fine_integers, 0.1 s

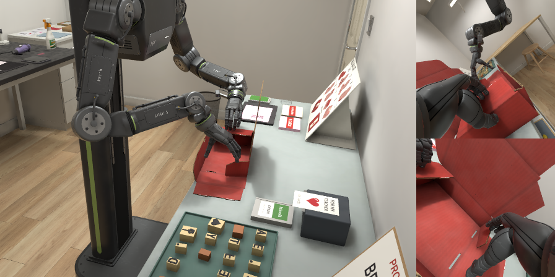R 382 -131 872, 2 0 -100, 98 18 2, 81, tips 12 -10 103, 18 88 105, 4 88 105, -11 89 102, -23 87 86. L 354 92 873, 5 -41 -91, -11 90 -41, 39, tips 13 -13 104, 18 -66 105, 4 -64 104, -11 -66 102, -23 -68 92. Base. Camera 589 -1135 1430, -22 87 -44, 96 27 5
38232,-13058,87188,19962,24016,217,8060,1248,-976,10348,1757,8815,10457,371,8775,10505,-1064,8911,10217,-2332,8720,8605,35426,9153,87282,-1876,30389,-6581,3922,1266,-1320,10415,1789,-6597,10513,361,-6407,10432,-1061,-6609,10219,-2344,-6822,9168,0,0,0

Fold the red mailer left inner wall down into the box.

38158,-13112,86664,20047,24163,-32,8034,1239,-970,10347,1761,8808,10464,373,8528,10703,-1055,8852,10179,-2328,8706,8697,35397,9052,86945,-1865,30460,-6480,4000,1266,-1392,10465,1718,-6619,10513,359,-6639,10612,-1062,-6597,10217,-2338,-6884,9213,-16,1,0
